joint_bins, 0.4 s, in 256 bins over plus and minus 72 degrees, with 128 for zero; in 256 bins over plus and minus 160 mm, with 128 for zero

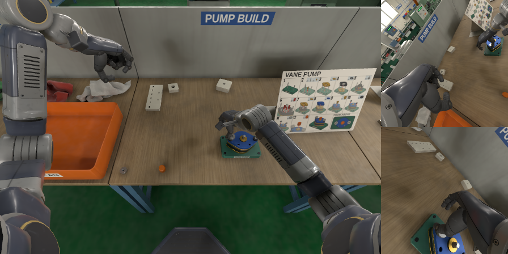R joints 48 41 -76 91 29 -65 19, 543 -154 101, -1 0 -100, 97 26 -1, 47, tips 21 15 125, 23 77 125, 7 77 125, -10 40 66, -21 39 60. L joints 36 69 -33 87 64 -104 -13, 543 218 382, 0 -1 -100, -77 64 -1, 17, tips 17 -24 107, 17 -70 108, 6 -44 75, -10 -40 66, -21 -39 59. Torso joints 653. Base. Head 0 53. Camera 108 1 706, 60 0 -80, 0 -100 0

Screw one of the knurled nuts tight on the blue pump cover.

128 130 130 125 131 130 124 105 124 128 128 128 128 128 128 128 128 128 128 128 128 128 128 128 128 128 128 128 128 128 45 128 128 128 128 128 128 128 128 128 128 128 128 128 128 128 128 128 128 128 128 128
